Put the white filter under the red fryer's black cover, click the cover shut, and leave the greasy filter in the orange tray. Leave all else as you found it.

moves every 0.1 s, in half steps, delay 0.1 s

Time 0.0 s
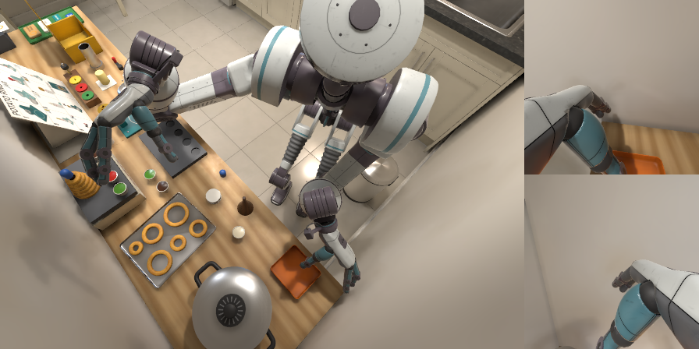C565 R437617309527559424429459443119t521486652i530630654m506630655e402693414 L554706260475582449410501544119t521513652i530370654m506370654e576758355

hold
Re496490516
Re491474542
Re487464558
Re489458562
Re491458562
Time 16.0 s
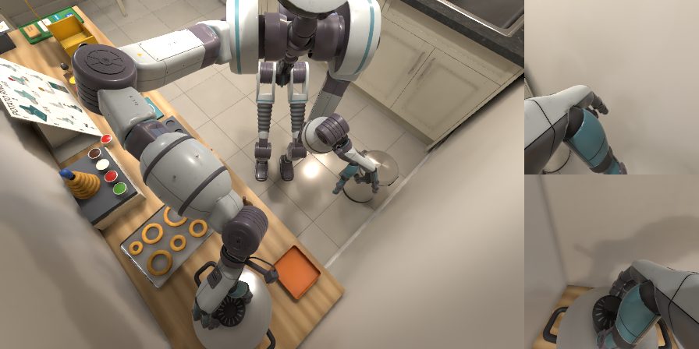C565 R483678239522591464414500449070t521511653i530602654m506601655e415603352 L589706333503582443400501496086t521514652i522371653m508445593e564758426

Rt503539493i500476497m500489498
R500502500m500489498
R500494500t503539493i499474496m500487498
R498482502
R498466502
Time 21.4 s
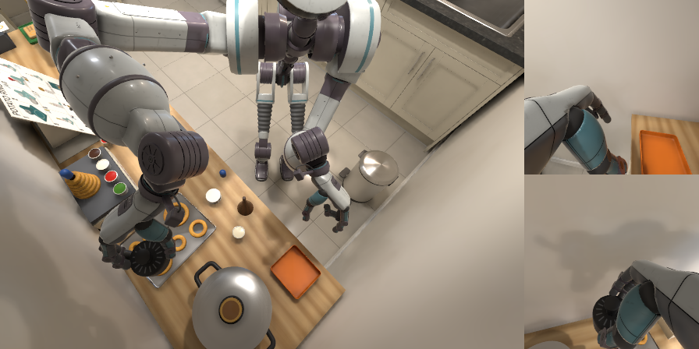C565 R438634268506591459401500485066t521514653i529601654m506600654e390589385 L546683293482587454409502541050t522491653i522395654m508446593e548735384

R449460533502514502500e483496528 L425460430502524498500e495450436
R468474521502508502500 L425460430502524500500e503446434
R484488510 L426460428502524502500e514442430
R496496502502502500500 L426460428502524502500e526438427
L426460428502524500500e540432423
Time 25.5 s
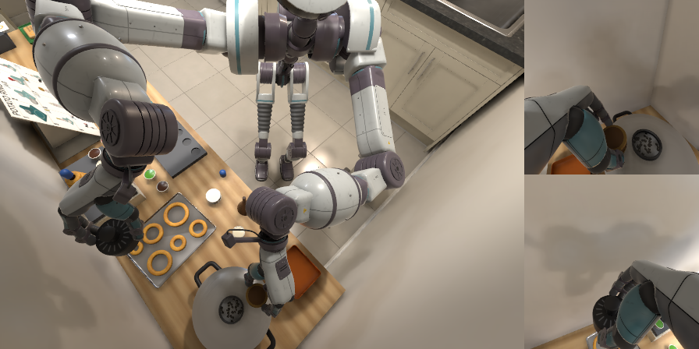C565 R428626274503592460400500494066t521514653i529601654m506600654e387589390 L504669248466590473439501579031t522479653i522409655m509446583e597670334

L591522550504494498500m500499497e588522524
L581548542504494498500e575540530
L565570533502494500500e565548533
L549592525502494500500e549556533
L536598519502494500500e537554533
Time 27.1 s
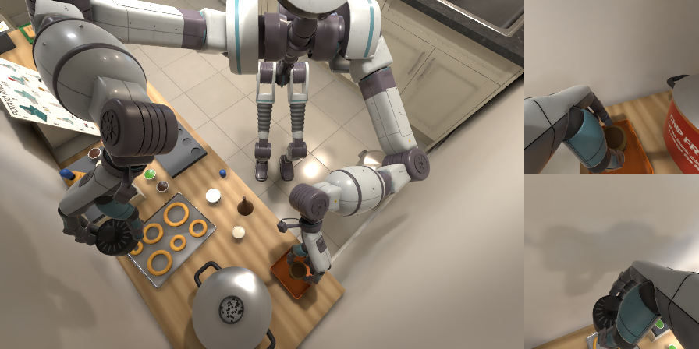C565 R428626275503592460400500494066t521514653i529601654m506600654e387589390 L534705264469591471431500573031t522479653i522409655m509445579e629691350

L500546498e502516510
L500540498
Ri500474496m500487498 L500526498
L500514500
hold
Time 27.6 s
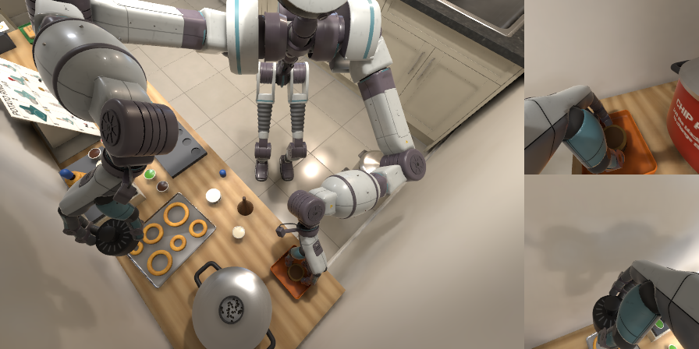C565 R428626275503592460400500494066t521514653i529601654m506600654e387589390 L534715263469591471431500573031t522479653i522409655m509445579e630695352

L500508500
hold
Lt500489498i501511498m500499499
Lt500496500i500504500m500500499
L500506500t500501500i500499500m500501500
Lm500501501
Lt500501500i500499500
Lt500501500
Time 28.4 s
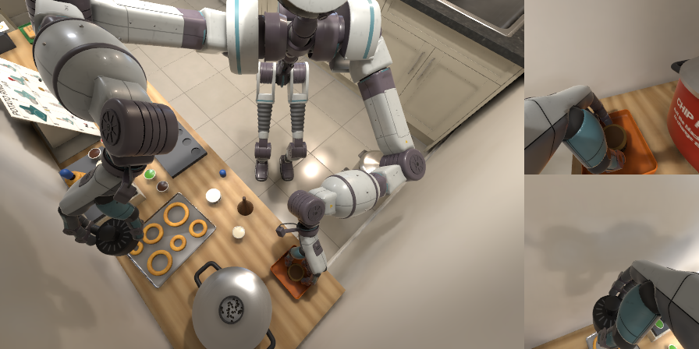C565 R428626274503592460400500494066t521514653i530601654m505600655e387589390 L534716263469591471431500573034t522480653i522407655m509446579e630696352

Lt500503500i500497500
Lt500507500i500492500m500500504
Lt499508500i499489500m500500507
Lt499509500i499489500m500500507
Lt500505500i500494500m500500508
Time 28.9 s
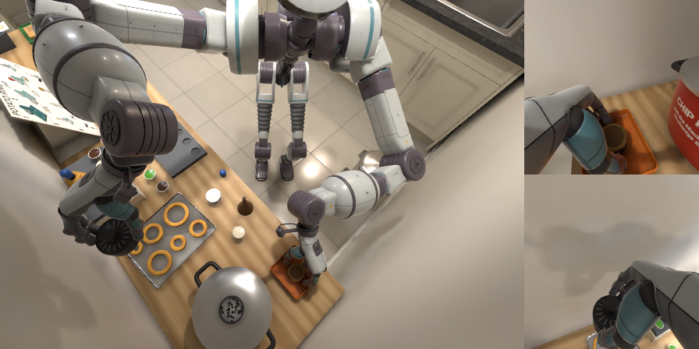C565 R428626275503592460400500494066t521514653i530601654m505600655e387589390 L534716263469591471431500573046t522488653i522397655m509446585e630696352

Lt500502500m500500506
hold
Lm500500502
L500496500
L498484502m500500501
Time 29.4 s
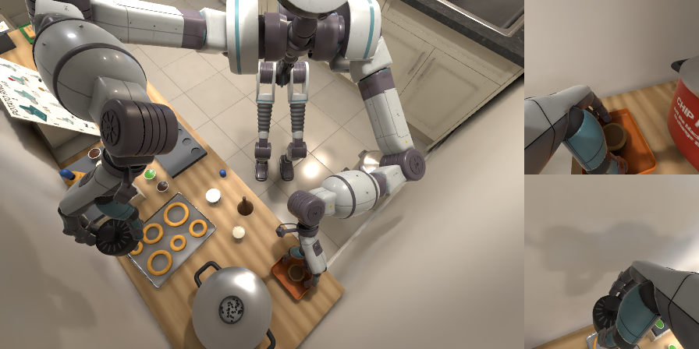C565 R428626275503592460400500494066t521514653i530601654m505600655e387589390 L534716263469591471431500573051t521491653i522394655m509446592e630696352

L498466502
L496442504e494472482
L494420506e492464478
L490404508e487456474
L486398512e483452472
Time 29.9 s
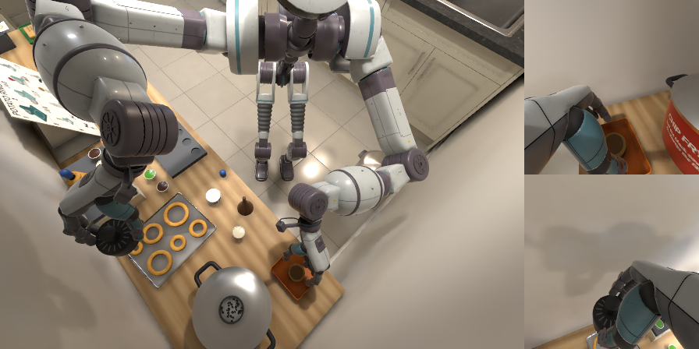C565 R428626274503592460400500494066t521514653i530601654m505600655e387589390 L533702264469591471431500572051t521491653i522393655m509446593e629691349

L471408527500506500500e479458474
L457428545500512500500e476470479
L441460561502516500500i499500500e472488485
L430484569502518500500e468500489
L426500574500520498500e466508491
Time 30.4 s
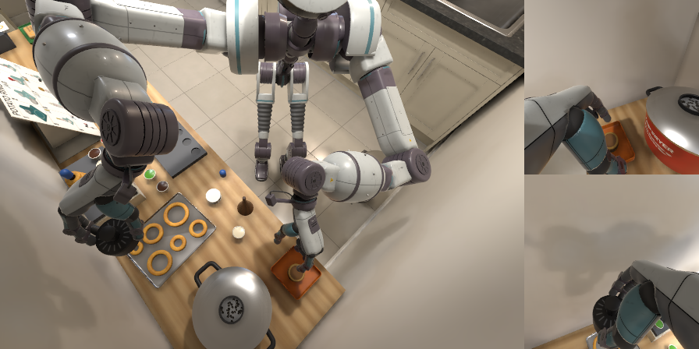C565 R428626275503592460400500494066t521514653i530601654m505600655e387589390 L522683275467591474438500578051t521491653i521393655m509446593e623682344

L424500574500522500500e464508491
L424500574502522500500e462508491
L426498574502522500500e458508491
L426500576500522500500e456508493
L424500576500522500500e464488487
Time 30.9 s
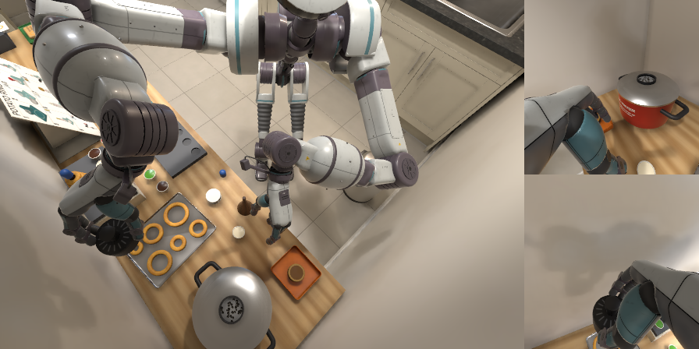C565 R428626274503592460400500494066t521514653i530601654m505600655e387589390 L502683295463591480454500589051t521491653i521393655m509446593e613684341

L426498574502522502500e470460479
L426498574502522500500e477432471
Rt502539492 L426502574502522500500e477414469
L426506572502520502500e475402471
L433528567502520502500e472414479
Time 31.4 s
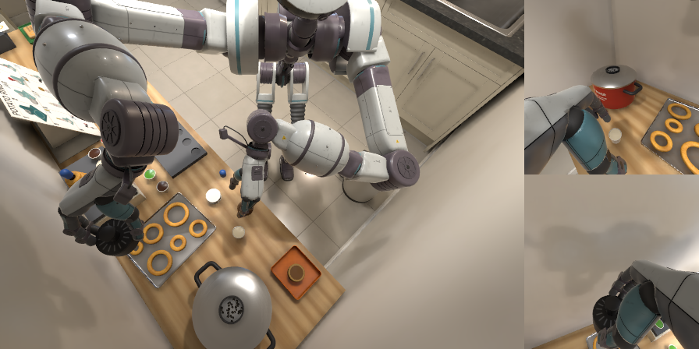C565 R428626274502592460400500494066t521514653i530601654m505600655e387589390 L481684316460591488472501596051t521491653i521393655m509446593e605672335

L441548561502518500500e472460487
L453566549502516500500e470514499
L465570537502512502500e478538506
L477558524502508502500e488532506
L488540514
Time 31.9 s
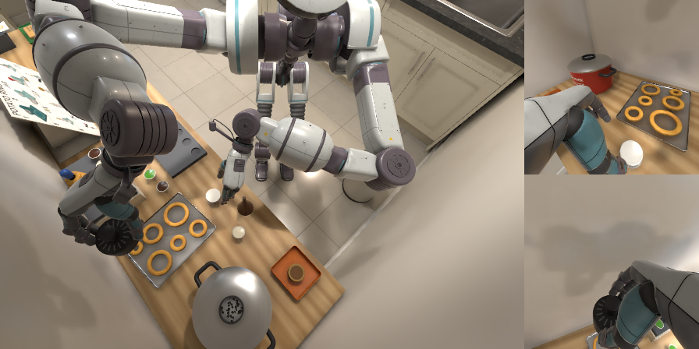C565 R428626274503592460400500494066t520514653i530601654m505600655e387589390 L468698329458591494485500599051t521491653i521393655m509446593e597665333

L494520506500502500500
hold
hold
L500500500
L500502500t500499500i500499500
L494510500t500495500i500503500
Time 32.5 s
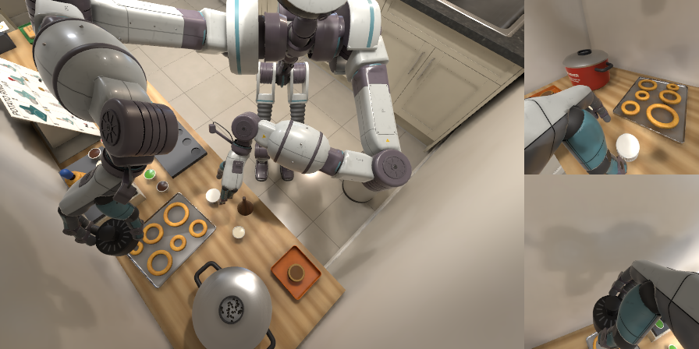C565 R428626274503592460400500494066t520514653i530601654m505600655e387589390 L466702330458591494487500599051t521491653i521393655m509446593e596668333

L488520498
L478534498t500496500
L472542495t500496500i500503500e480520504
Rt504538492m501487497 L474544495t500496500i500503500e480518504
L478540496t500496500i500503500e484518504
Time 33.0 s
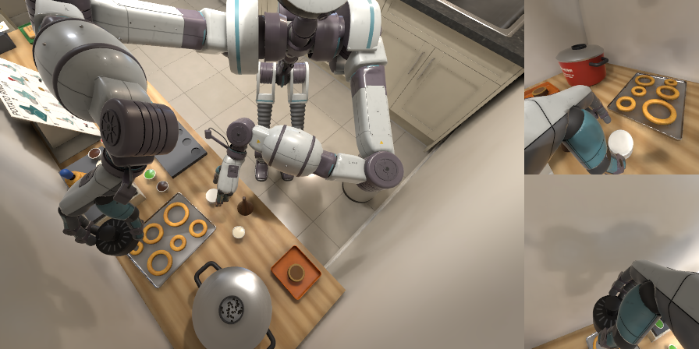C565 R428626274503592460400500494066t520514653i530601654m505600655e387589390 L461711329459591495487500599042t522484653i521398655m509446593e591672334

L484532498t500496500i500504500e488518504
L490522498i500504500e494510502
L496512500t500497500i500505500e498506502
Lt500497500i501505500
Lt500496500i501506500
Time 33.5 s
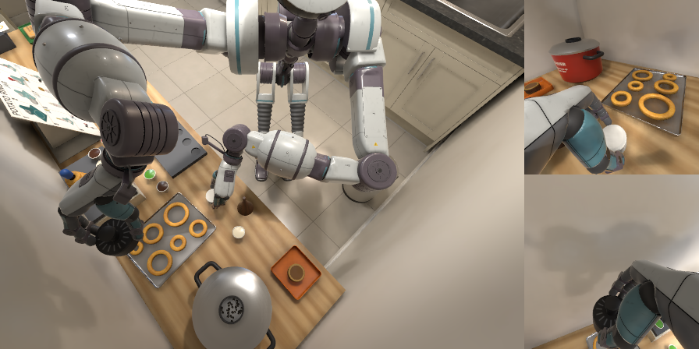C565 R428626274503592460400500494066t521514653i530601655m505600655e387589390 L459716329459591495487500599035t522480653i521403655m509446593e589675335

Lt500496500i501506500
Lt500499499i500504499
L500496498t500493499i500508499m500500498
L500486498t501487498i501513498m500501496
L500472496t501485498i501513498
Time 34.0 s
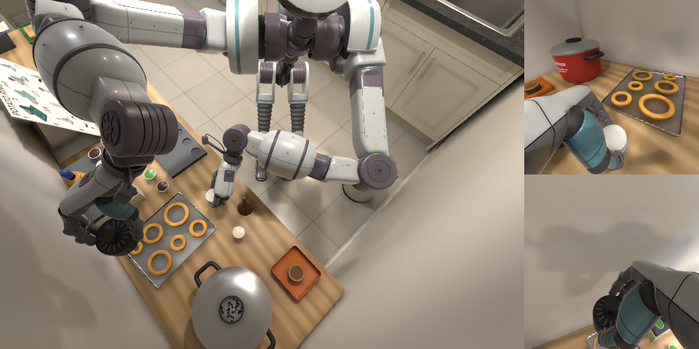C565 R428626274503592460400500494066t521514653i530601655m505600655e387589390 L459716329459591494487500599032t521479653i522408655m509446592e589675335

L500454496t501484498i502515498m500500496
L502444494m500500496e498470492
L502448494m500500496e498470492
L502464496i502515497m500500496e500476494
L500480498e500486496
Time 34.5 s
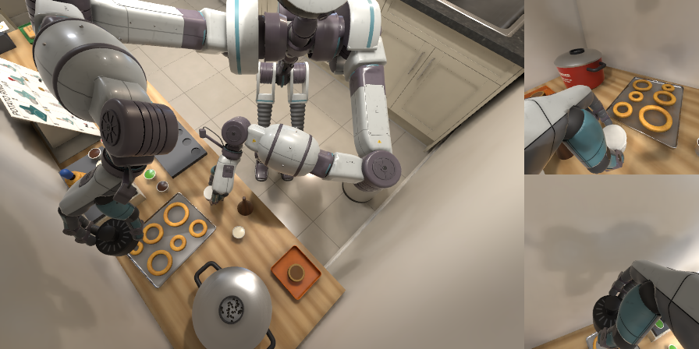C565 R428626275503592460400500494066t521514653i530601655m505600655e387589390 L459704328458591494487500599031t521478653i522408655m509446585e589670333

Lm500500496
hold
Lm500499497
L500498498
L504492486500498500500
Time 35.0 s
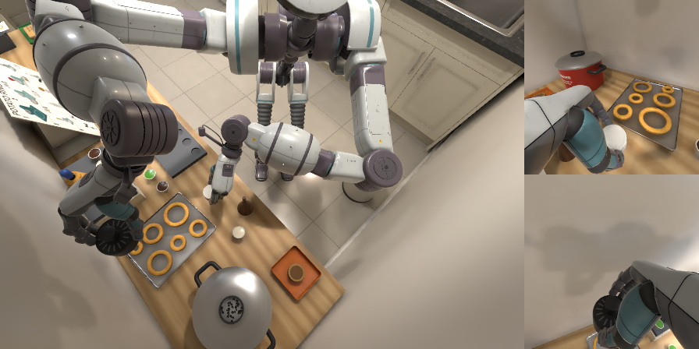C565 R428626274503592460400500494066t521514653i530601655m505600655e387589390 L459702327458591494487500599031t521478653i522408655m509446580e589668333

L509482470500494500500m500499499
L515466448500490500500e512478496
L519452432500486500500e514468494
L522444418500484500500e514464494
L524442414500484500500e512464494
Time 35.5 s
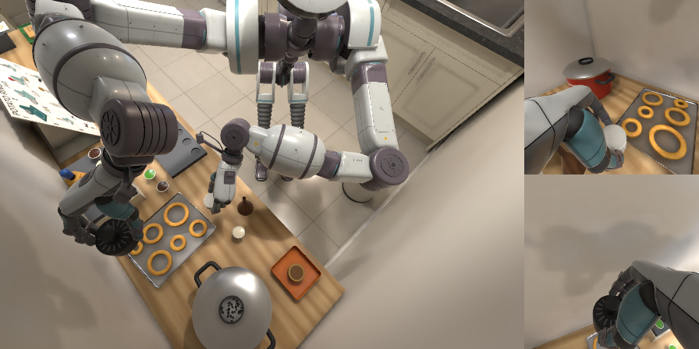C565 R428626274503592460400500494066t521514653i530601655m505600655e387589390 L463694315459591491478500598032t521478653i522408655m509444579e591664332

L524440410498482500500e508462494
L526440411498482500500e504464496
L526438411500482500500e502460496
L526440411500482500500e500460496
L530448409498482500500e498464496
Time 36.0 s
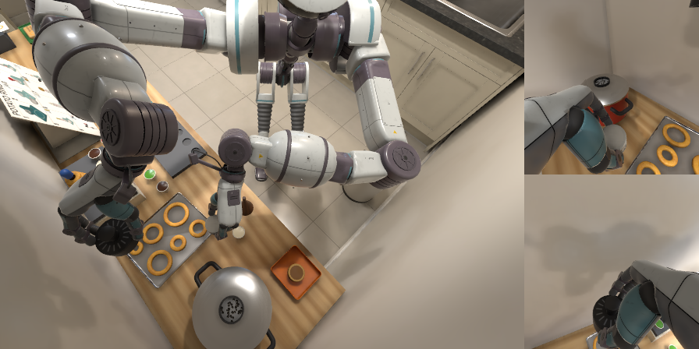C565 R428626275503592460400500494066t521514653i530601655m505600655e387588390 L470678291461591485463499593032t521478653i522408655m509444579e593654331

L534456405498484500500e504470498
L542468403498486500500e512480500
L548480403498486500500e514484500
L554494405498488500500e518492500
L556502405498488500500e522498502
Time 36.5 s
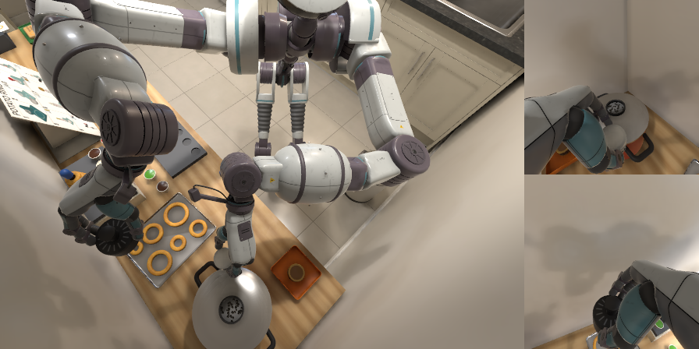C565 R428626275503592460400500494066t521514653i530601655m505600655e387589390 L480669266464591480451499587032t521478653i522408655m509444579e595647330

L554506411498490502500e514500500
L550508419498492500500e514504502
L539508439498494500500e508502500
L525504459498494500500e506502502
L512504480e500502500
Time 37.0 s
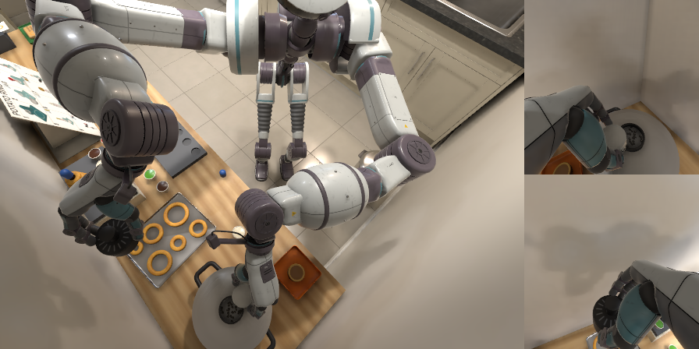C565 R428626274503592460400500494066t521514653i530601655m505600655e387589390 L493670245465591478445499583032t521478653i522408655m509444579e598646331

Le500500500
L500500500498500500500
hold
L498500500
L488502494
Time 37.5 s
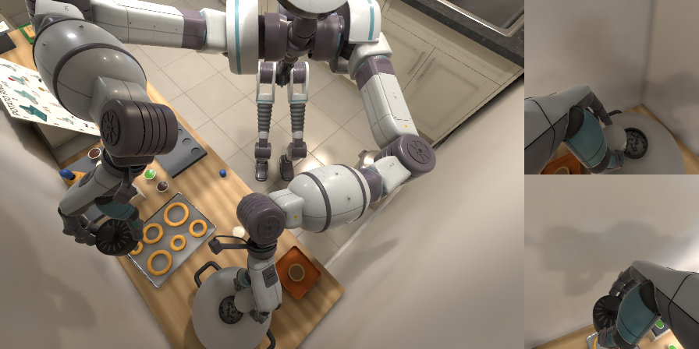C565 R428626275503592460400500494066t521514653i530601655m505600655e387589390 L494670244465591476444500583032t521478653i522408655m509444579e598646331

L474502485
L462502479
L456502477
L466508481
L480514490e480500500
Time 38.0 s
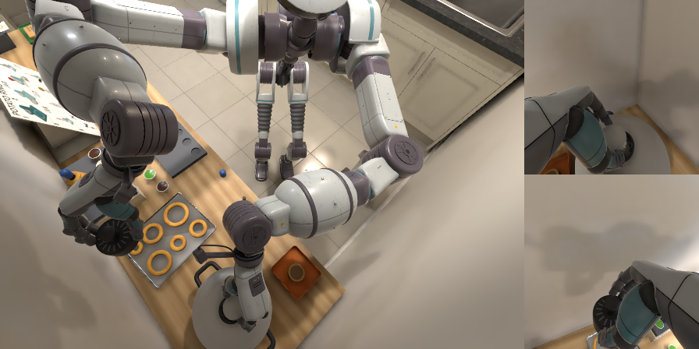C565 R428626274503592460400500494066t521514653i530601655m505600655e387589390 L486671239465591477444500583032t521478653i522408655m509444579e590646330

L494520496e494506500
L500518498e500508500
L502518500e502510500
L500516500e502506500
L500512500
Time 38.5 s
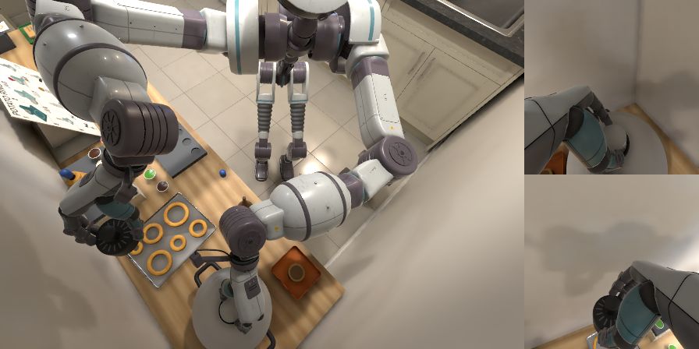C565 R428626274503592460400500494066t521514653i530601655m505600655e387589390 L485676238465591476444500583032t521478653i522408655m509444579e587647330

hold
L500500502
hold
Lt502485498i502514498
hold
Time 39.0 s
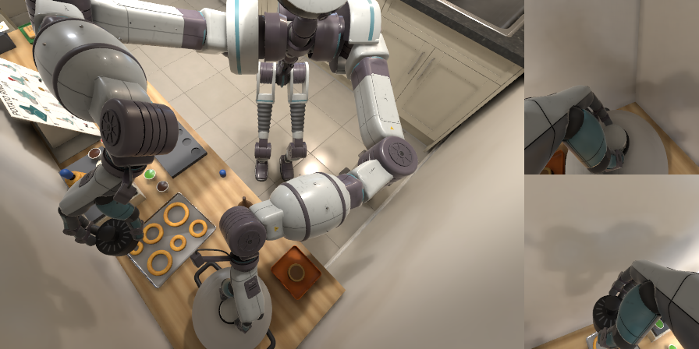C565 R428626274503592460400500494066t521514653i530601655m505600655e387589390 L485677238465591476444500583032t521478653i522408655m509444579e587648330

Lt501492499i501507499
L500498500t499500500i500501500
Lt500501500i500499500
Lt500501500
Li500499500
Lt500501500
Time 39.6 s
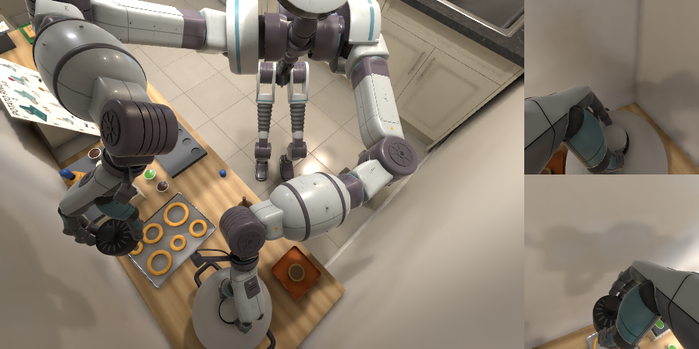C565 R428626274503592460400500494066t521514653i530601655m505600655e387589390 L485676238465591476444500583034t521480653i522406655m509444579e587648330

Lt500505500i500495500m500500501
Lt500509500i500490500m500501506
Lt500510500i500489500m500500507
Lt500510500i500490500m500500507
Lt500509500i500491500m500500507
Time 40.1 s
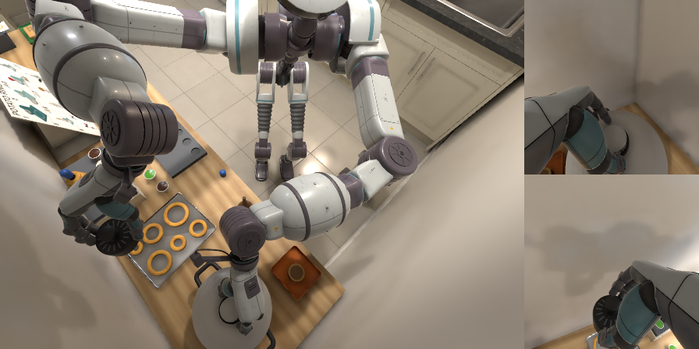C565 R428626274503592460400500494066t521514653i530601655m505600655e387589390 L485676238465591476444500583047t521488653i522397655m509445584e587648330

Li500493500m500501506
Lm500501505
hold
Lm500500501
hold
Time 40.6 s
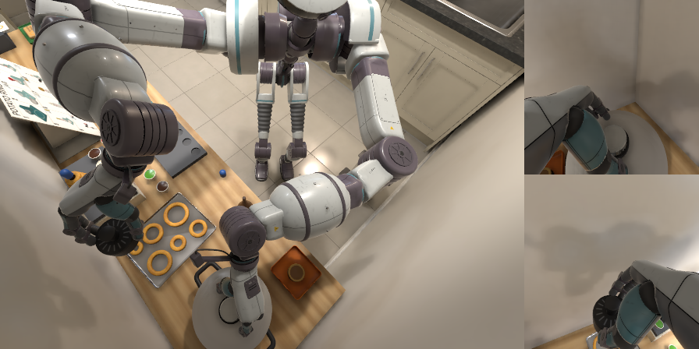C565 R428626274503592460400500494066t521514653i530601655m505600655e387589390 L485676238465591476444500583060t521497653i521387655m509446593e587648330

R506504496500498500500 L502490502
R516510490500496500500 L508476504
R530522479498492500500 L524464513500498500500
R547532467498488500500 L545462527500496500500
R561542459498486500500 L567480539502492500500e566492503
R571548454498482500500 L583512548502488500500
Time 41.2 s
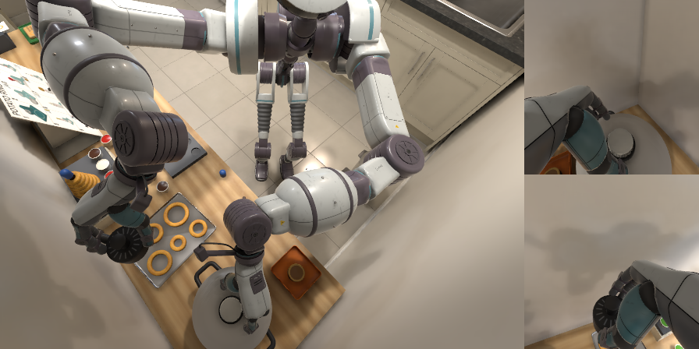C565 R434631270505591460401500488066t521514653i530601655m505600655e390588386 L489670241466591475443501582060t521497653i522387655m509446593e593646330

R575552452498480500500e529510453 L589534554502486498500
R575552450496480500500e531512451 L589542556502486498500
R573552450496482500500e533510453 L589540554502486498500
R573552452496482500500e535512453 L589542556504486498500
R575550452496480498500e535514453 L589540556504486498500
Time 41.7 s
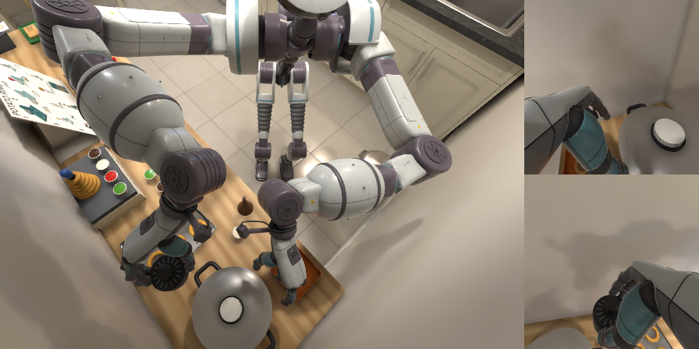C565 R454644258511591460404499472066t521514653i530601655m505600655e399590374 L512677255469591471433501574060t521497653i522387655m509446593e615651334

R575550452496480498500e537516453 L591542556504486498500
R573550452496480500500e539518453 L587540552504486498500
R573552452496480500500e541520453 L583540550504486498500
R567554453496482498500e539520457 L569532542502490498500
R557556461496486498500e535522461 L549524531502492498500
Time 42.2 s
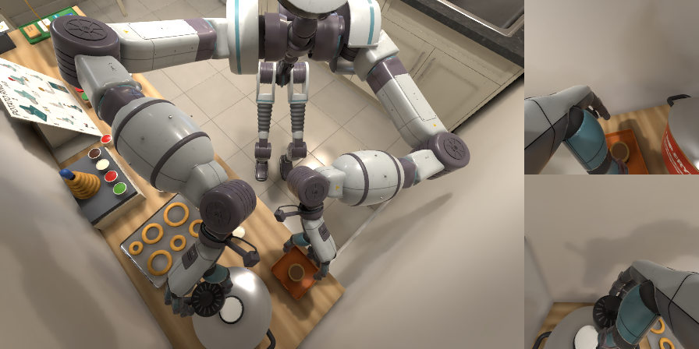C565 R474658245519590461410499456066t521514653i530601655m505600655e409594361 L535686269473591469424500565060t521497653i522387655m509446593e635658342

R537552473498490500500e523524470 L528516519
R516544488e508524482 L510506508
R502530496e498516494
R498512500498500498500e496506500
hold
